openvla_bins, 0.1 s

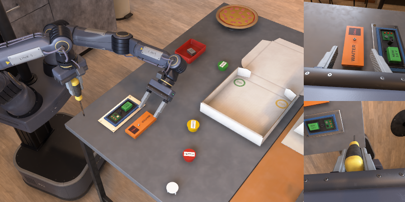R -276 -44 1208, 4 67 74, -71 54 -45, 29. L -13 37 1367, -52 85 2, -75 -47 47, 72. Camera 1085, -4 -68 -74

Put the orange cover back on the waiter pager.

128 128 128 128 128 128 0 122 138 128 129 128 128 166
